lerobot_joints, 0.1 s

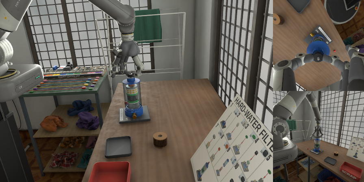R joints -17 33 10 98 -23 59 -135, 574 239 1064, -1 0 -100, -86 51 0, 24, tips 0 -26 157, 30 95 176, 0 21 160, -30 102 174. Torso joints 871. Base. Camera 844 -839 1437, -21 90 -38, 98 19 -8
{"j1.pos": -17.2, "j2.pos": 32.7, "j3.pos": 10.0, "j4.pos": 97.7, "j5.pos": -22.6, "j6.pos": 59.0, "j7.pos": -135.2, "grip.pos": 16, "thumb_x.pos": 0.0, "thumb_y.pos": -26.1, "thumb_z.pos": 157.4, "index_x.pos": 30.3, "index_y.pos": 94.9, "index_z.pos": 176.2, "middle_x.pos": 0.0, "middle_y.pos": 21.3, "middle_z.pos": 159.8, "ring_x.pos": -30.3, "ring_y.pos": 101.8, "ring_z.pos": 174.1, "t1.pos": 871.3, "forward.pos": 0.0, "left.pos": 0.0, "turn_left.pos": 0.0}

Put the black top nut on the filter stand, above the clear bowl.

{"j1.pos": -17.2, "j2.pos": 33.0, "j3.pos": 10.0, "j4.pos": 97.7, "j5.pos": -22.5, "j6.pos": 58.4, "j7.pos": -134.9, "grip.pos": 6, "thumb_x.pos": 0.0, "thumb_y.pos": -20.2, "thumb_z.pos": 155.1, "index_x.pos": 30.3, "index_y.pos": 95.2, "index_z.pos": 176.2, "middle_x.pos": 0.0, "middle_y.pos": 9.5, "middle_z.pos": 154.7, "ring_x.pos": -30.3, "ring_y.pos": 107.8, "ring_z.pos": 169.8, "t1.pos": 871.4, "forward.pos": 0.0, "left.pos": 0.0, "turn_left.pos": 0.0}
